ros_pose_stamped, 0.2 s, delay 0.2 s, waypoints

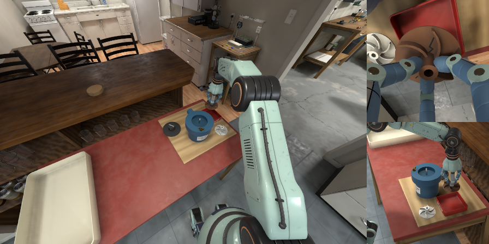R 643 -72 175, 0 1 -100, 91 -42 -1, 14, tips 0 -15 146, 13 8 146, -13 6 146. Base. Camera 48 200 731, 62 -8 -78, -13 -99 0
pose: {position: {x: 0.6429, y: -0.0719, z: 0.1750}, orientation: {x: -0.843, y: -0.538, z: 0.000, w: 0.004}}
gripper: {position: 0.0143}
thumb: {thumb_x: 0.0000, thumb_y: -0.0151, thumb_z: 0.1457}
index: {index_x: 0.0134, index_y: 0.0085, index_z: 0.1463}
middle: {middle_x: -0.0130, middle_y: 0.0064, middle_z: 0.1463}
base: {forward: 0.0000, left: 0.0000, turn_left: 0.000}

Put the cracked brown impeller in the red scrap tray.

pose: {position: {x: 0.6487, y: -0.0749, z: 0.0794}, orientation: {x: -0.843, y: -0.538, z: 0.000, w: 0.002}}
gripper: {position: 0.0007}
thumb: {thumb_x: 0.0000, thumb_y: 0.0049, thumb_z: 0.1343}
index: {index_x: -0.0109, index_y: -0.0082, index_z: 0.1282}
middle: {middle_x: 0.0136, middle_y: -0.0060, middle_z: 0.1283}
base: {forward: -0.0007, left: 0.0001, turn_left: 0.000}
